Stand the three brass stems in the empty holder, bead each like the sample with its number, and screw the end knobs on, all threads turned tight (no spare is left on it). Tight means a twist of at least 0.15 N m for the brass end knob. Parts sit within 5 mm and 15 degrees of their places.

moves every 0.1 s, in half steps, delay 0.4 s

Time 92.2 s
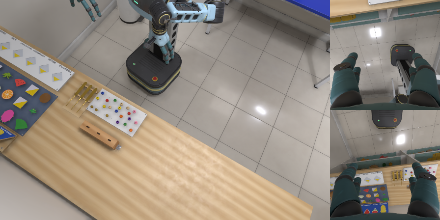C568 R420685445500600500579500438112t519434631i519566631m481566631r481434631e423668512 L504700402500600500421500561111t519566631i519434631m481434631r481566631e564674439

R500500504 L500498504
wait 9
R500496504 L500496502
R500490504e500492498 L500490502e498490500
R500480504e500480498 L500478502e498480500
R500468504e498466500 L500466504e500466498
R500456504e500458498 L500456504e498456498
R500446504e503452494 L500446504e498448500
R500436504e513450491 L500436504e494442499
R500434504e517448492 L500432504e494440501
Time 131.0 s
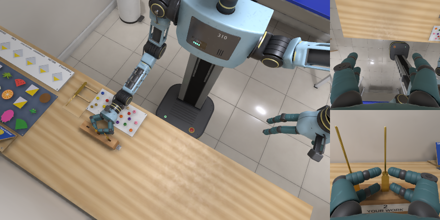C568 R432748318446501416416499554016t519483609i519516609m481519609r481481609e501724426 L597638287500600500411500546111t519566631i519434631m481434631r481566631e649613334

hold
R500498504
hold
R503498506
R507500511
R517500528
R527500545502500498500
R534500556511500491500
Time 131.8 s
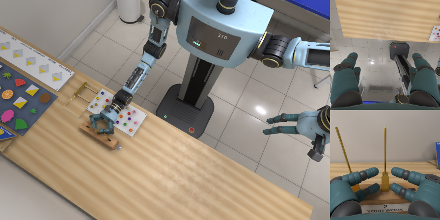C568 R432748318446501416416499554021t519481609i519519609m481519609r481481609e501724426 L597638287500600500411500546111t519566631i519434631m481434631r481566631e649613334

R534500556522500486500
R525500545530500481500
R518500534535498478500
R513502526539498474500e513498513
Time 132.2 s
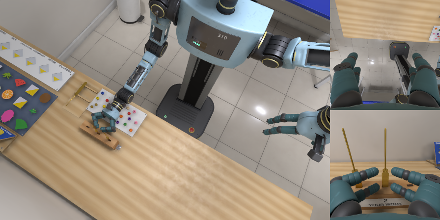C568 R435748323446503416416499554021t519481609i519519609m481519609r481481609e505724432 L597638287500600500411500546111t519566631i519434631m481434631r481566631e649613334

R510504523539498474500e504500504
R503504525541500474500e492500499
R497504530539500474500e480500496
R484504538541500474500
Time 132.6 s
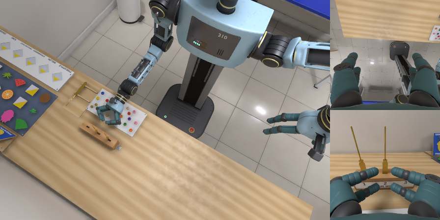C568 R440749329447520417416499554021t519481609i519519609m481519609r481481609e510723438 L597638287500600500411500546111t519566631i519434631m481434631r481566631e649613334

R467506547541498474500
R446506557541498474500
R428508567541498476500
R413508577541498476500
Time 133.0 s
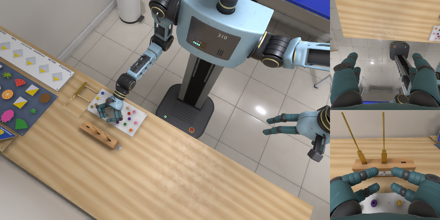C568 R441750334453547425415500553021t519481609i519519609m481519609r481481609e509723438 L597638287500600500411500546111t519566631i519434631m481434631r481566631e649613334

R403508582541500474500
R396506585541500474500
R394506585539500476500
R394508585541498476500
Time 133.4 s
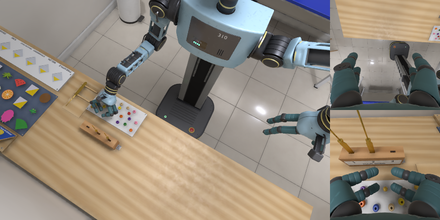C568 R431752344464572441415500552021t519481609i519519609m481519609r481481609e495722438 L597638287500600500411500546111t519566631i519434631m481434631r481566631e649613334

R397510581541498476500
R406508574541500476500
R416508567541500476500
R438504554539500478500
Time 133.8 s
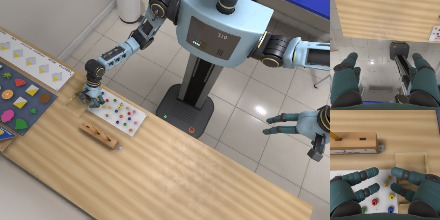C568 R414754359476588460414500551021t519481609i519519609m481519609r481481609e477717435 L596638287500600500411500546111t519566631i519434631m481434631r481566631e649613334

R456502539536500482500
R473500525530500485500
R484500516521500488500
R493500511513500493500
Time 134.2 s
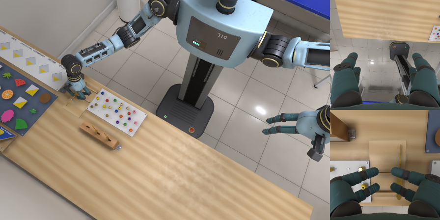C568 R400756370488597479414501551021t519481609i519519609m481519609r481481609e465710430 L596638287500600500411500546111t519566631i519434631m481434631r481566631e649613334

R499502508
hold
R502502502
hold
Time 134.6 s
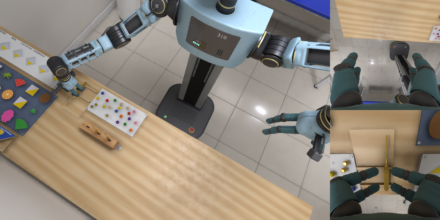C568 R393757377500600498414501550021t519481609i519519609m481519609r481481609e456700421 L596638287500600500411500546111t519566631i519434631m481434631r481566631e649613334

hold
hold
hold
hold
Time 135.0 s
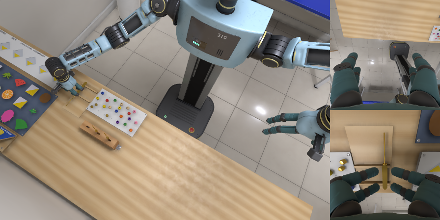C568 R393758377500600500414500551021t519481609i519519609m481519609r481481609e456700421 L596638287500600500411500546111t519566631i519434631m481434631r481566631e649613334

R504500502
hold
R504498500
hold
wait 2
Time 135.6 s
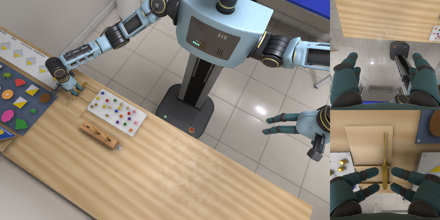C568 R393758377500600500414500551021t519481609i519519609m481519609r481481609e456700421 L596638287500600500411500546111t519566631i519434631m481434631r481566631e649613334

R502526502504500498500
R502550502506500497500
R502566500506500497500
R502562500504500498500
R502546500
R502528502
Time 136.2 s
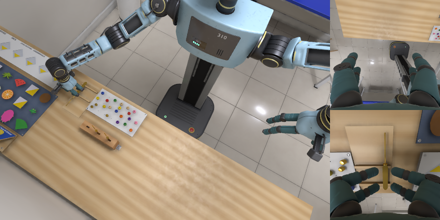C568 R393760377501600501414500551021t519481609i519519609m481519609r481481609e456700419 L596638287500600500411500546111t519566631i519434631m481434631r481566631e649613334

hold
hold
hold
hold
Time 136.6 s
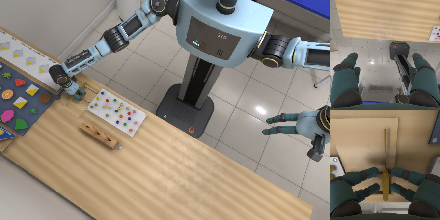C568 R393769377502600504414500551021t519481609i519519609m481519609r481481609e456699415 L596638287500600500411500546111t519566631i519434631m481434631r481566631e649613334

Rt500505500i500495500m500495500r500505500
hold
Rt500505500i500495500m500495500r500505500
Rt500505500i500495500m500495500r500505500
Rt500505500i500495500m500495500r500505500
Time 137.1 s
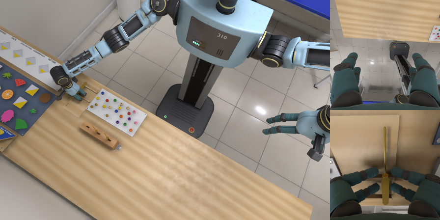C568 R393771377502600504414500551021t519481609i519519609m481519609r481481609e456699415 L596638287500600500411500546111t519566631i519434631m481434631r481566631e649613334

Rt500505500i500495500m500500499r500499500
Rt500505500i500495500r500499500
Rt500505500i500495500m500501499
Rt500501500i500499500m500499500r500501500
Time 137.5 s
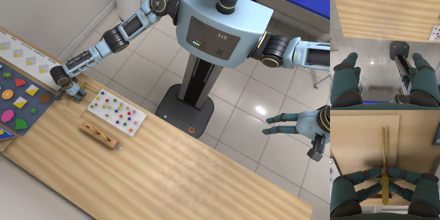C568 R393771377502600504414500551010t519487609i519513609m481514610r481486609e456699415 L596638287500600500411500546111t519566631i519434631m481434631r481566631e649613334

Rt500501498i500497497m500495498r500505497
hold
Rt500502498i500496497m500495498r500505498
hold
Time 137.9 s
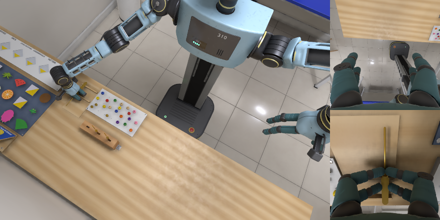C568 R393771377502600504414500551000t519493609i519508609m481513609r481487609e456699415 L596638287500600500411500546111t519566631i519434631m481434631r481566631e649613334

Rm500496498
Rt500502500m500495497r500505497
Ri500497499m500494497r500506497
Rt500502499m500493496r500507496
